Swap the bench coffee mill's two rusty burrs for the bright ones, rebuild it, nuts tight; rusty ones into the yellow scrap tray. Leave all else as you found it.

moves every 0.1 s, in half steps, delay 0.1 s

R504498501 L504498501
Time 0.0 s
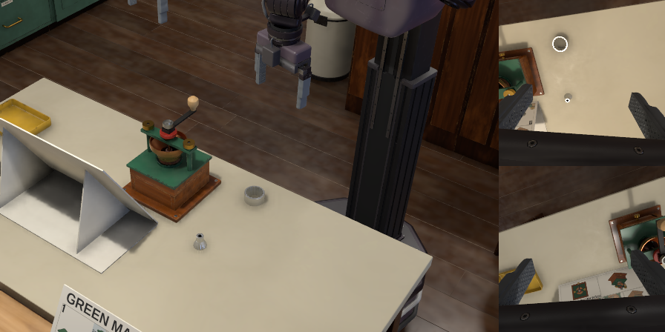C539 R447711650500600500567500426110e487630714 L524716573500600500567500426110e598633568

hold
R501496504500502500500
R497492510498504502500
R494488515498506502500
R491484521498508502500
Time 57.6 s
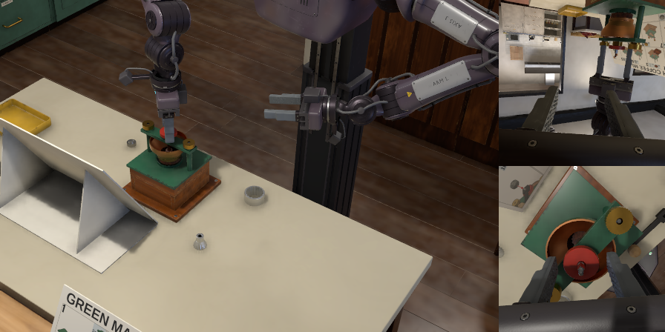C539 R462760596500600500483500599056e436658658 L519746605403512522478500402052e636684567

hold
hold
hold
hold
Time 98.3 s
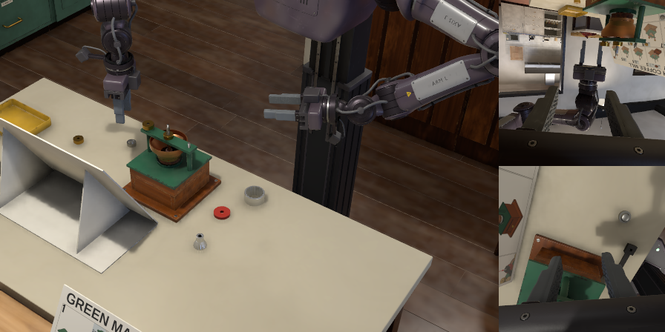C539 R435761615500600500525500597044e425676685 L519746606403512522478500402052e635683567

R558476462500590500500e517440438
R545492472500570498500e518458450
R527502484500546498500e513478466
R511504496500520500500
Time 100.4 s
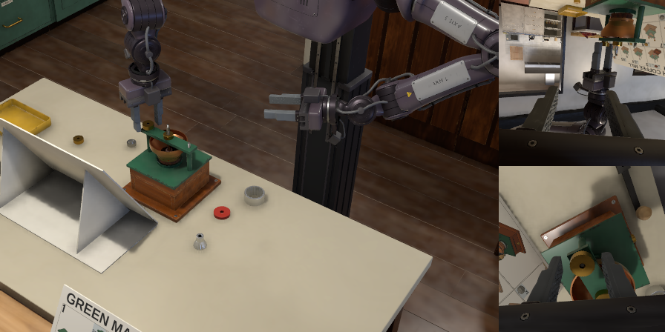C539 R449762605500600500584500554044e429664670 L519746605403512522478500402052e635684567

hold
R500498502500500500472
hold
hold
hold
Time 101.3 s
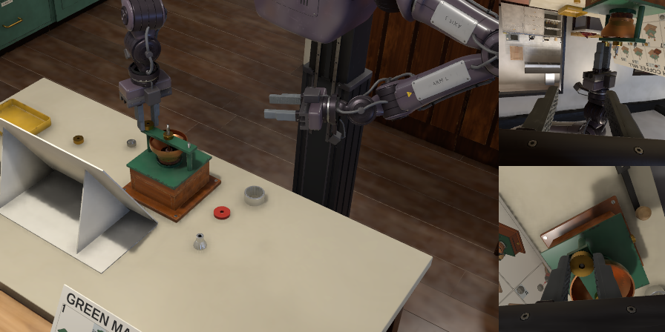C539 R449762605500600500584500554025e429665670 L519746605403512522478500402052e635684567

R500500502500408500500
R500500502500388500500e508476489
R500500502500386500500
R502500502500386500500
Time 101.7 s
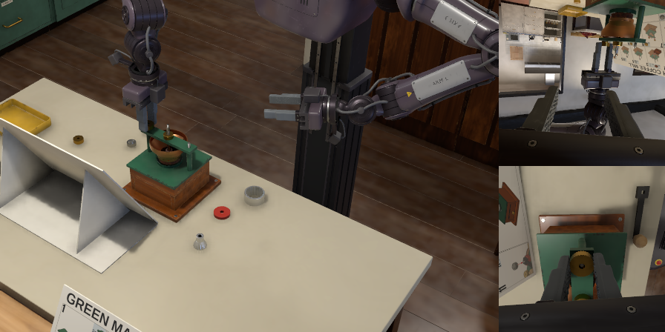C539 R449762605500600500541500591025e430661669 L519746605403512522478500402052e635684567

R502500502500384500500e509474491
R502500502500384500500
R501500504500386500500
R501500504500386500500e502492498
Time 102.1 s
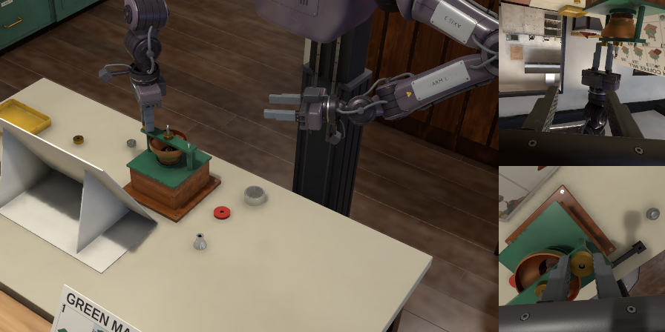C539 R449762605500600500457500590025e432656668 L519746605403512522478500402052e635684567

R501500504500384500500
R499500504500384500500e500500498
R499500504500384500500
R499500504500386500500e500504498
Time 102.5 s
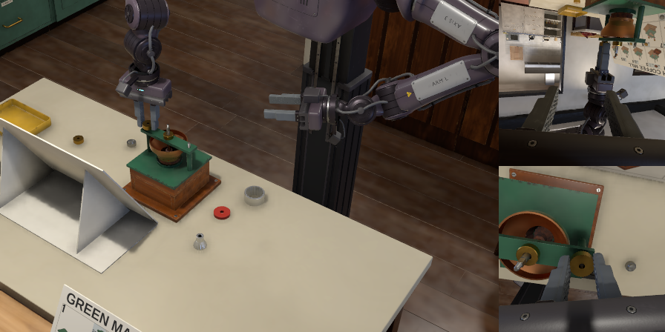C539 R449762605500600500403500524025e433654667 L519746605403512522478500402052e635683567

R499500504500386500500e498510500
R499500504500384500500e498506500
R499500504500384500500e501502496
R499500504500386500500e503500494
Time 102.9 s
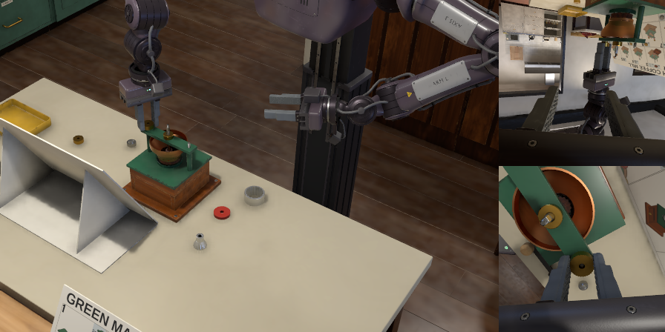C539 R449762605500600500419500441025e433654667 L519746605403512522478500402052e635683567

R499500504500386500500
R497500504500384500500
R497500504500392500510
R497500504500434500500
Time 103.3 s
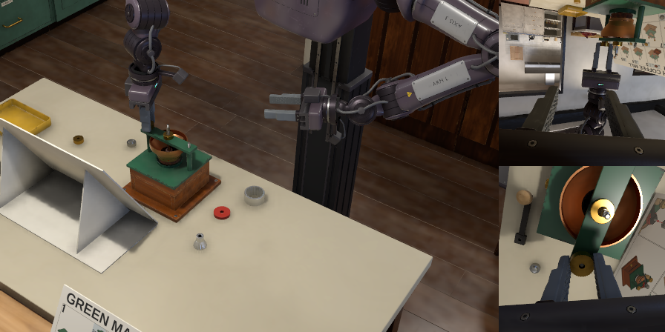C539 R449762605500600500493500400025e434652666 L519746605403512522478500402052e635684567

R497500504500476500500
hold
hold
hold
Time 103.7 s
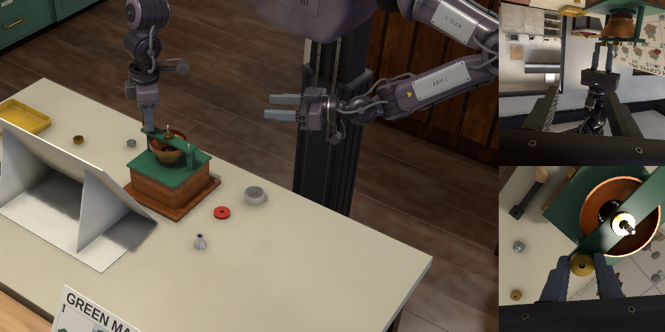C539 R449762605500600500523500403035e435650666 L519746605403512522478500402052e635684567

hold
hold
hold
R502498502500548500500
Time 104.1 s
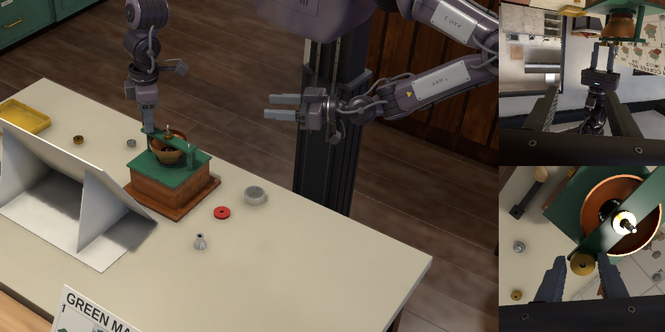C539 R449762605500600500523500403035e435650666 L519746605403512522478500402052e635684567

R502498502500594500500
R500500502500610500500
R498500502500610500500
R500500502500612500500e491522505
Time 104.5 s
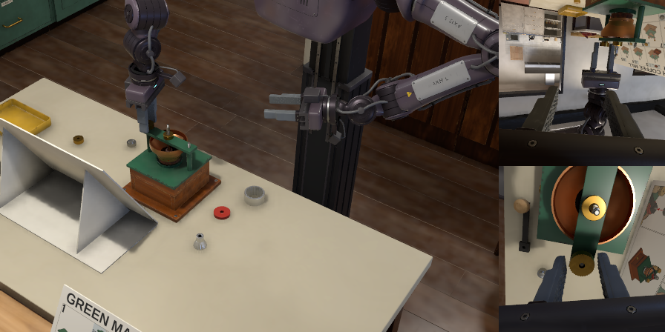C539 R449762605500600500458500409035e433654667 L519746605403512522478500402052e635684567

R502498502500612502500
R501498504500612502500
R499500504500612500500
R500500502498610500500
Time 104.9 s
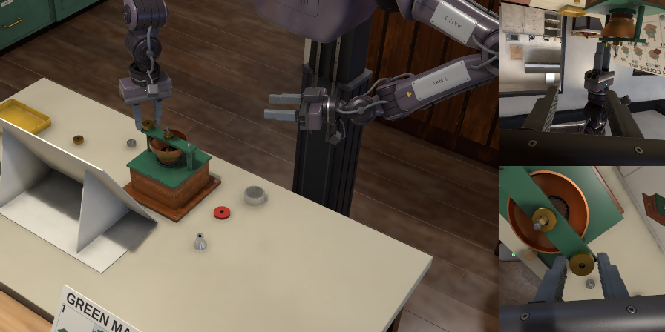C539 R449762605500600500404500472035e431659669 L519746605403512522478500402052e635683567

R500500502500610500500
R499498504500612500500e498516500
R500498502500612500500
R502498500500610500500e500500498
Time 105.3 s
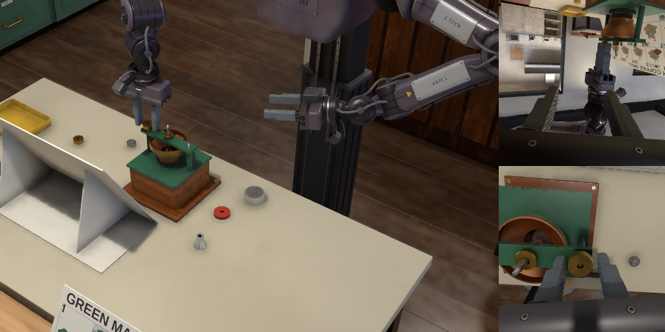C539 R449762605500600500415500553035e429664670 L519746605403512522478500402052e635683567

R501500504500612500500
R502498502500612500500e500504498
R501500504500612500500e500500498
R500500502500612500500e500498498
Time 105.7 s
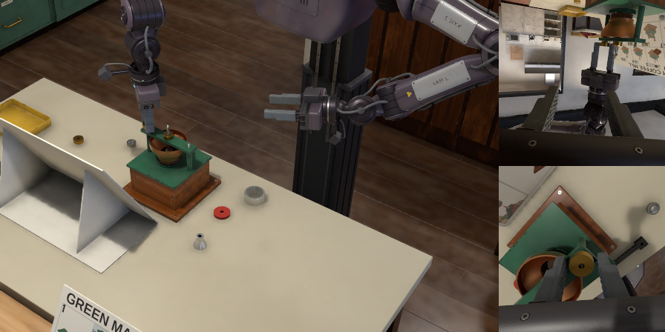C539 R449762605500600500483500599035e429665671 L519746605403512522478500402052e635684567

R500500502500610500500e503494494
R500498502500610500500
R502498502500612500500e500504498
R501500504500612500500e500500498
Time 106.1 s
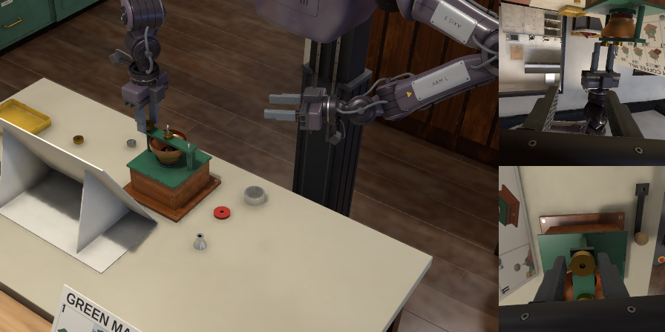C539 R449762605500600500563500578035e429665671 L519746605403512522478500402052e635684567

R501498504500610500500e500500498
R500498502500612500500e500498498
R500500502500612500500
R500498502500610500500e500502498
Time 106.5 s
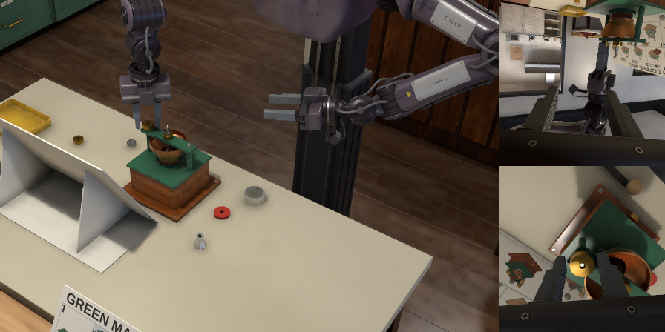C539 R449762605500600500600500504035e429665671 L519746605403512522478500402052e635683567

R499500504500602500481e503494494
R500498502500564500500
R502498502500522500500
hold
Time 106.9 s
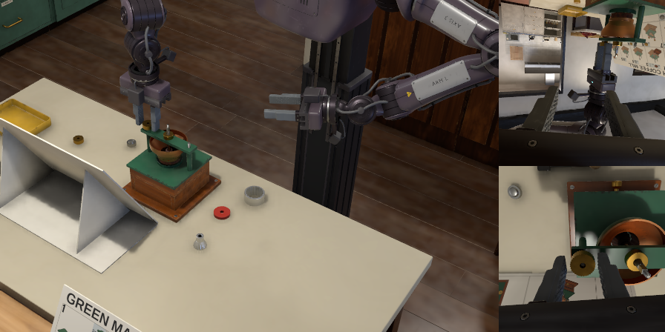C539 R449762605500600500585500447033e429665670 L519746605403512522478500402052e635683567

hold
R499500504500500500500
R499500504500492500500
R499500504500452500500
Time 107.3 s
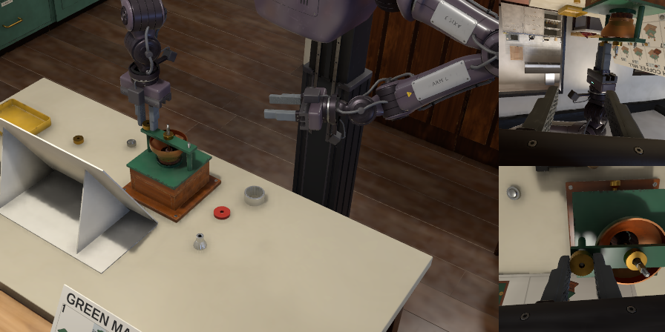C539 R449762605500600500585500448025e429665670 L519746605403512522478500402052e635683567

R499500504500410500500e505480493
R499500504500390500500
R499500504500386500500
R499500504500386500500e510474489
